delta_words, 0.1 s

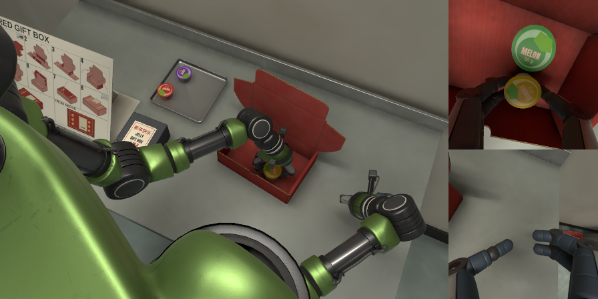R 360 1025 374, 35 82 45, 93 -29 -21, 28, tips 0 -23 129, 12 22 130, -12 22 130. L 118 1111 493, -1 100 -1, 92 0 -40, 41, tips 0 29 145, 12 -29 147, -12 -29 147. Base. Camera 1147, -2 89 45, 100 2 0

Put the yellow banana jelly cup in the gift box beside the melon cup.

R right 0 close 1t500500499i500500500m500500500 L down 6 tipaway 0 close 15t500492498i500507499m500506499
